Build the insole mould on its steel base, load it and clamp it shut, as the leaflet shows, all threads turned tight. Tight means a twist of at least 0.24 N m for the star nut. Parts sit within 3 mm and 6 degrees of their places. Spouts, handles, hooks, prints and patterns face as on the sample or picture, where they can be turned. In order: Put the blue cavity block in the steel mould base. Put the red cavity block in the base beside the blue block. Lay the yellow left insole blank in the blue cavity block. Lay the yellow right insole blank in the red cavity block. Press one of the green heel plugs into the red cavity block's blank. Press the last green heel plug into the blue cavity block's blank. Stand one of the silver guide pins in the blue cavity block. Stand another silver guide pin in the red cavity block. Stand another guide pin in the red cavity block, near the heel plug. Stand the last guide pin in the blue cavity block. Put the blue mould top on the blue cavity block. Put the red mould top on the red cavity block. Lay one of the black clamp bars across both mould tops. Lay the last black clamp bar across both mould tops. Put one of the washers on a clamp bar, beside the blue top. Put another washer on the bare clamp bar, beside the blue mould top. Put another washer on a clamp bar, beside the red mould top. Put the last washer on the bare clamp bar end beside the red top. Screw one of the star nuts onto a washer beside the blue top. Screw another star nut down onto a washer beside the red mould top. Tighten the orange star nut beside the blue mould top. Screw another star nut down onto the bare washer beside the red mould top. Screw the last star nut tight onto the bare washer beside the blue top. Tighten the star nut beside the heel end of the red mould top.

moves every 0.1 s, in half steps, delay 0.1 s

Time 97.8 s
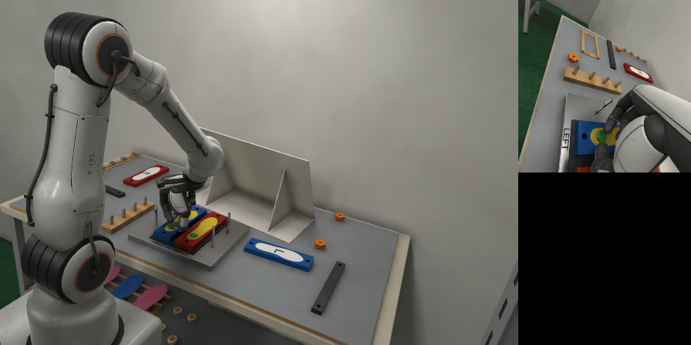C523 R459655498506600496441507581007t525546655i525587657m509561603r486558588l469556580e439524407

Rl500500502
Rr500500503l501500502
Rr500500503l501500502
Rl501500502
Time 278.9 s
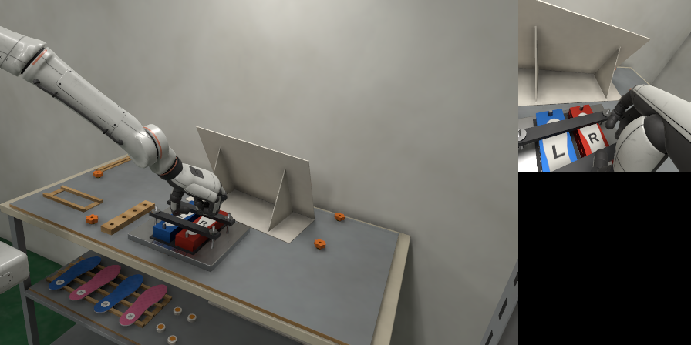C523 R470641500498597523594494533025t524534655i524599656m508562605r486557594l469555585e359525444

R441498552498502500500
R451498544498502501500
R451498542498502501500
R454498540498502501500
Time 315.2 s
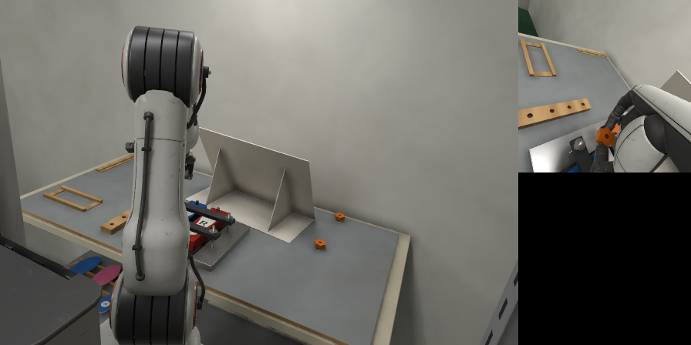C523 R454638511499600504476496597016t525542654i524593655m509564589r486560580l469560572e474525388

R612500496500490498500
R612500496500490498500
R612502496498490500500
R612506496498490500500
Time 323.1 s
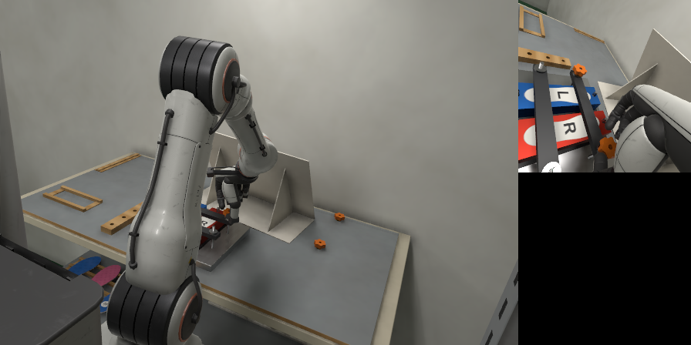C523 R491647509500600504464496593025t524533655i524597656m509562605r486557594l470556584e482527395

R539498466t500502499
R548498507t499500500
R558500516t499499501
R568500500
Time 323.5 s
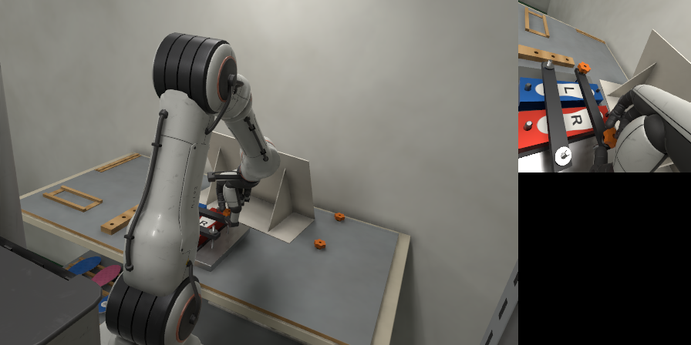C523 R498647505500600505463496593023t524537654i524600657m509562605r486557594l470556584e484527395

R547500491i500495499
Ri500494499
Ri500499500
hold
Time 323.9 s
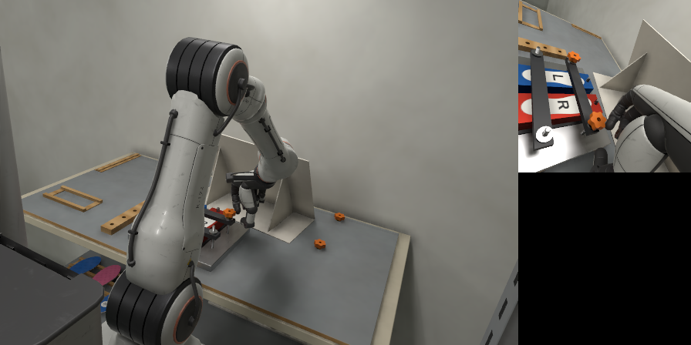C523 R506647505500600504464496593022t524536655i524596656m509562605r486557594l470556584e486527396

R497498503
R486498532
R470500557
R460500530
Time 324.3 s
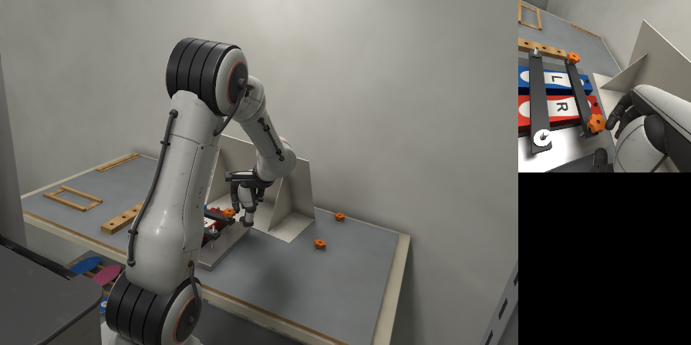C523 R503648511500600504464497593022t524537655i524596656m509562605r486557594l470556584e486529400

R451498489
R441496478
R437498489
R468500470t504507498
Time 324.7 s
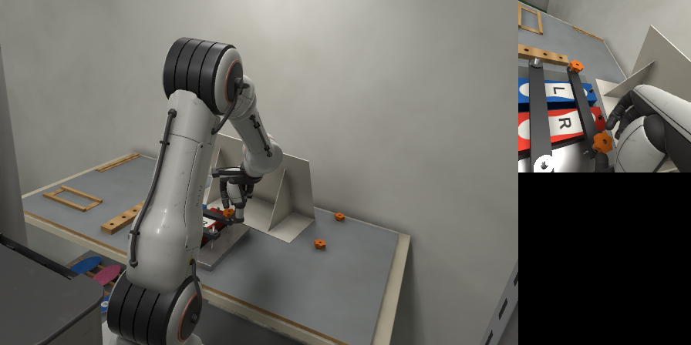C523 R493648509500600504464496593028t522530656i524597656m509562605r486557594l470556584e483527397

R509500445t502507498
R539498464t500502499
R550498506t499500500
R560500514t499499500
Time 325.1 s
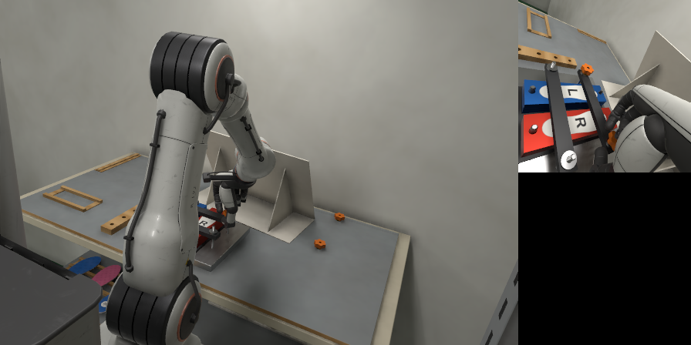C523 R495647504500600505464495593021t525538654i524598657m509562605r486557594l470556584e483526394

R567500505
R533500526
R488500551i501495499
R461500528i500499500
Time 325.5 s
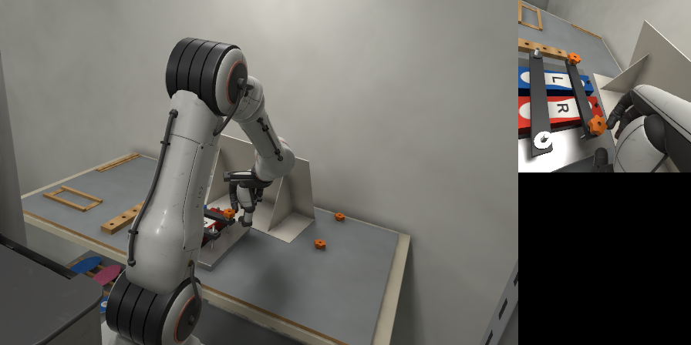C523 R504648510499600504464496593022t524537654i524597656m509562605r486557594l470556584e486529400

R452498487
R441496480i500501500
R436498491t504503500
R468498472t504506499
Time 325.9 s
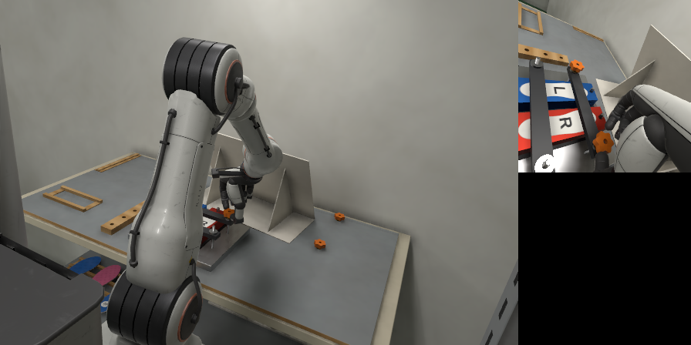C523 R493648509500600504464496593027t522531655i524597656m509562605r486557594l470556584e483527397

R511500445t502506499
R541498466t500502500
R550498506t499500500
R558500516t499499500
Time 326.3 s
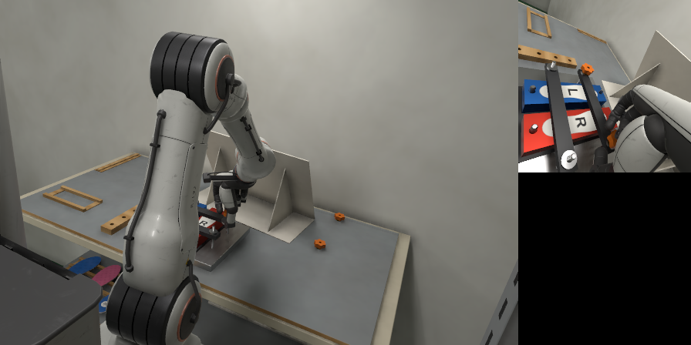C523 R495648504500600505464495593022t525537655i524598657m509562605r486557594l470556584e483526394

R565500505
R531500524i500495499
R490500551i500495498
R462500530i500499500
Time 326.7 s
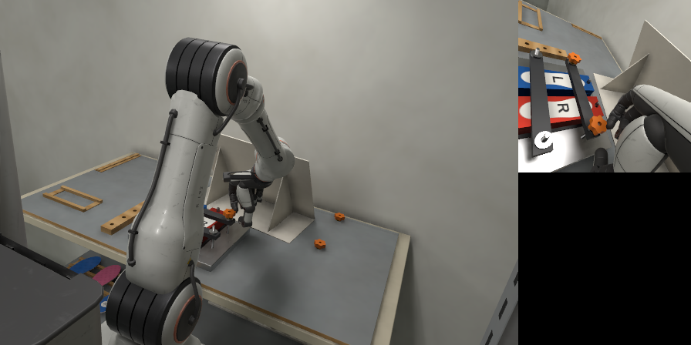C523 R504648509499600504464496593022t524536654i524597656m509562605r486557594l470556584e487529400

R451498490
R441496480
R437498489t504503500
R468498470t504507499
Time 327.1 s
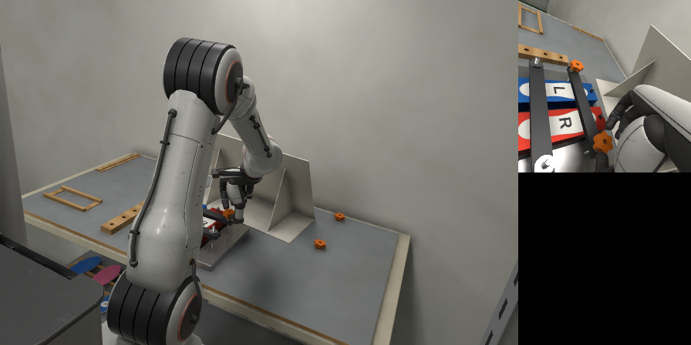C523 R494648509500600504464496593028t522530656i524597657m509562605r486557594l470556584e483527397

R509500445t502507499
R539498466t500502500
R550498508t499499500
R560500516
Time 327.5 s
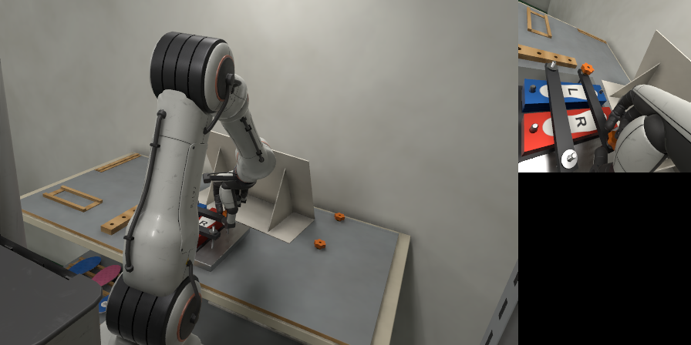C523 R495648504500600505464495593021t524538655i524598657m509562605r486557594l470556584e483526394

R565500505
R531500524
R488500551i500495498
R462500530i500499500
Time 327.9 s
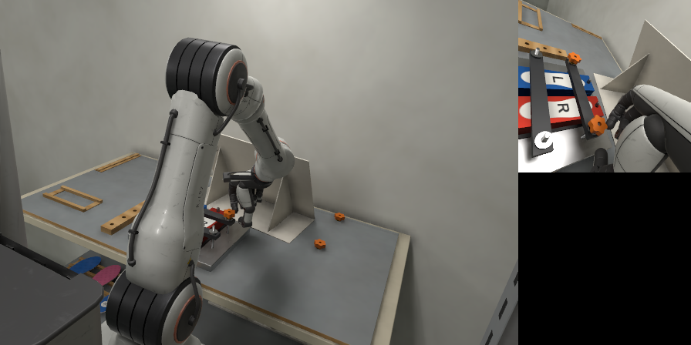C523 R504648509499600504464496593022t524536655i524597657m509562605r486557594l470556584e487529400

R451498489
R441496480i500501500
R435496489t504503500
R468498470t505507499
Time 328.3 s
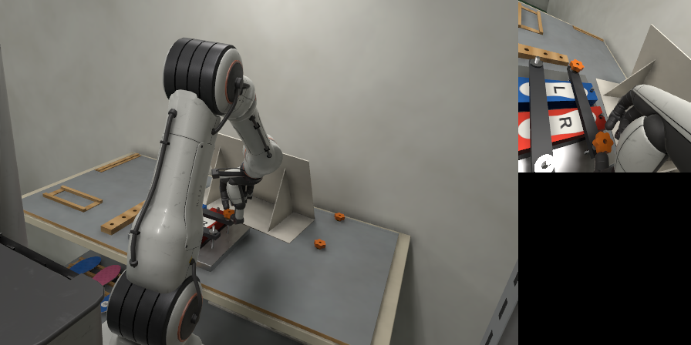C523 R492648509500600504464496593027t523531656i524597656m509562605r486557594l470556584e483527397

R509500445t503508498
R539498466t500502499
R550498508t499499500
R560500516
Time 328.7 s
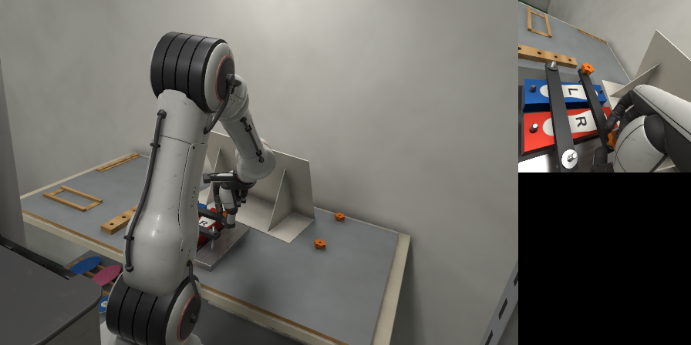C523 R496648505500600505464495593022t524537654i524599657m509562605r486557594l470556584e483527394

R568500500
R547498491i500494499
hold
Ri500497500
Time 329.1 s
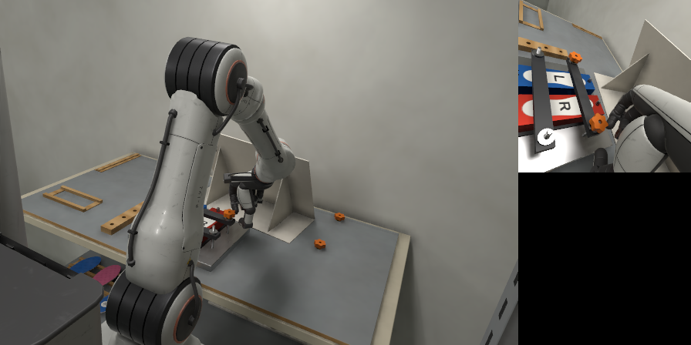C523 R506648505500600504464496593022t524536655i524597656m509562605r486557594l470556584e486527396

Ri500499500
R497500503i500501500
R486500532
R472500557
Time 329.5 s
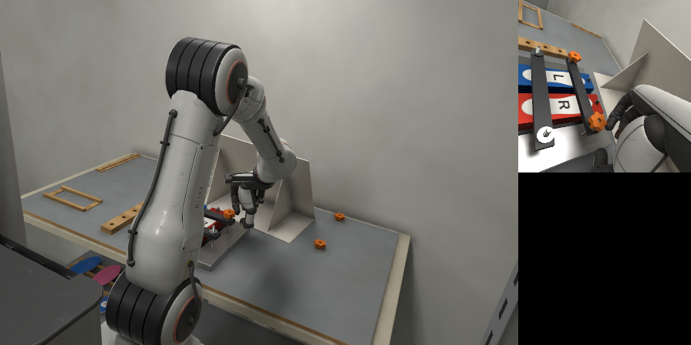C523 R505648506500600504464496593022t524536655i524596656m509562605r486557594l470556584e486528398

R460498530
R454498487
R441496478
R435498487t505503499
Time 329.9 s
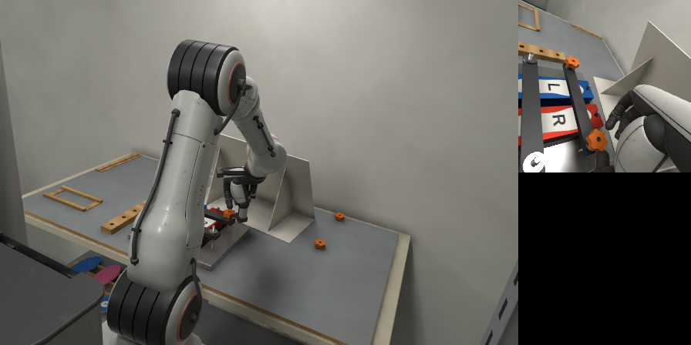C523 R497648510500600504464497593026t519532655i524597656m509562605r486557594l470556584e484528398

R464498469t507506498
R505500446500502500500t506508497
R539498466t501502500
R550498506t499500500
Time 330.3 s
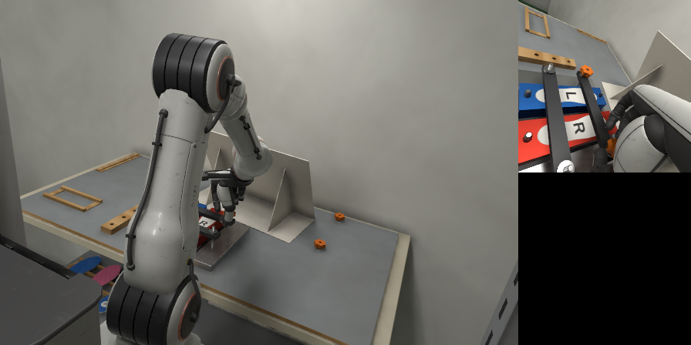C523 R493648503500600504464496593021t526537654i524597656m509562605r486557594l470556584e482526392

R560500516t498499501
R568500506
R539500509i500495499
R500498525i500495499
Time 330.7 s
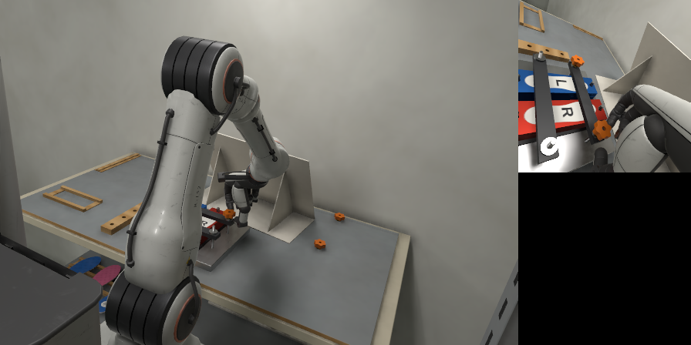C523 R504648506500600504464496593023t524536655i524599657m509562605r486557594l470556584e486528397

R468498515i500499500
R454498495
R466498486
hold
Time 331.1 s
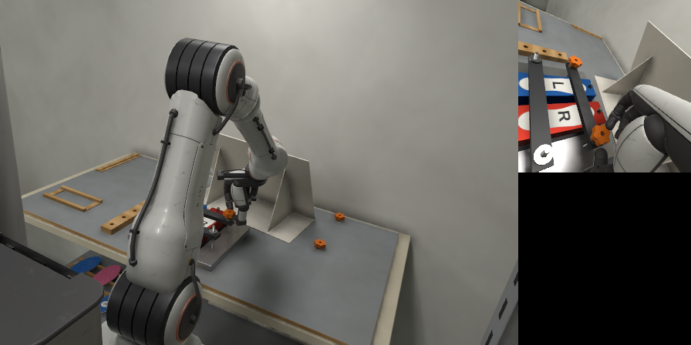C523 R498648508500600504464496593022t524536655i524596657m509562605r486557594l470556584e484527397

hold
hold
R500498498500504500500t500503500i500497500
R500498500500508500500t501508500i501495500
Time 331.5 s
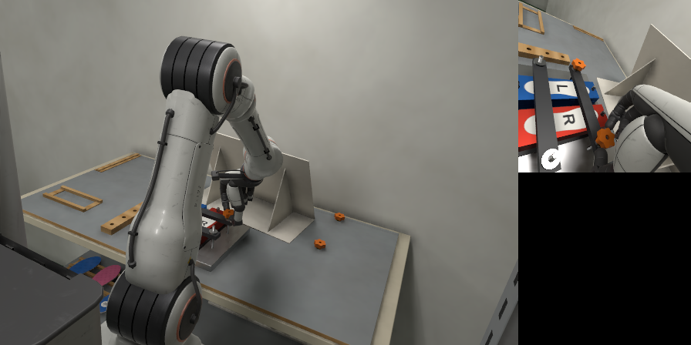C523 R497648508500600504465496593022t524536655i524596657m509562605r486557594l470556584e484527396

R500498498500508500500t501510500i501495500
R500498498500506500500t500498500i501495500
R500498500502504500500t500501498i500496498r500500499
R500500500500504500500t501510494i502488494m500500497r500500496l501500497
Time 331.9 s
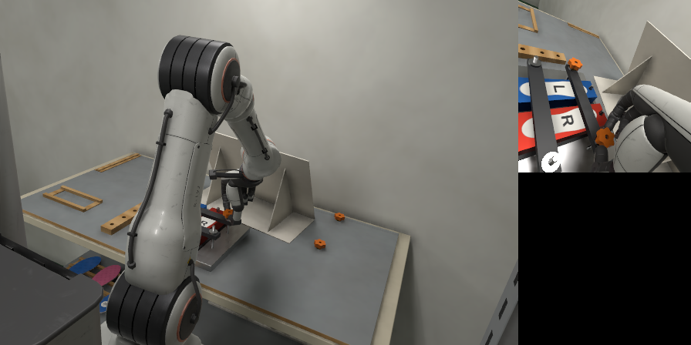C523 R498648508500600504470496595017t524539656i525592657m509562605r486557594l470556584e483527396

R501498496500508500500t502520491i503482490m500499495
R501496496500514500500t502522491i504480490r500500496l501501496
R500496498500518500500t503522492i504479491m500500495r500500496l501501496
R500496498500520500500m500500495r500500496
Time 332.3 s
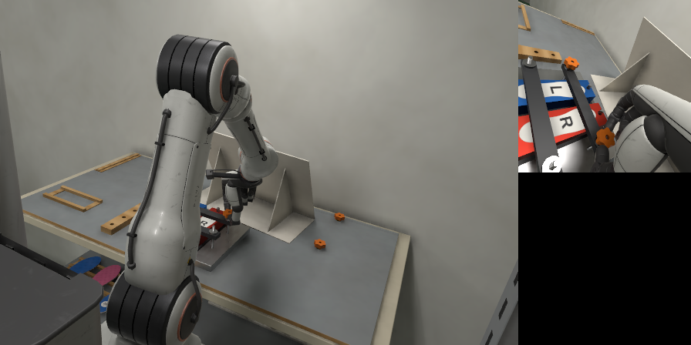C523 R498649508500600504479497598014t523541654i525590655m509561600r486557589l470557580e482527394

R500496498502520500500r500501496l500501497
R500496498502518499500t505522491m500500496r500501496l500501497
R501498496500518498500m500500496r499501496l500501497
R500498498500518500500
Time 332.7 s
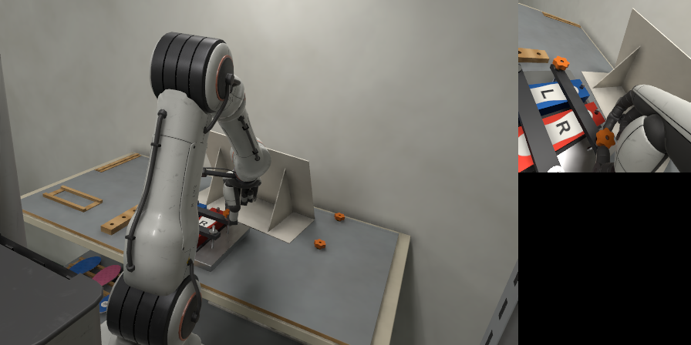C523 R497648508501600504491496599014t522541654i526590656m509561595r486558584l470558576e481526392

R500498498500514500500m500501496r499501497l500501497
R501498496500510500500
R500498498500508500500
R500498498500508500500t507522491m500502499r500502498l500501499
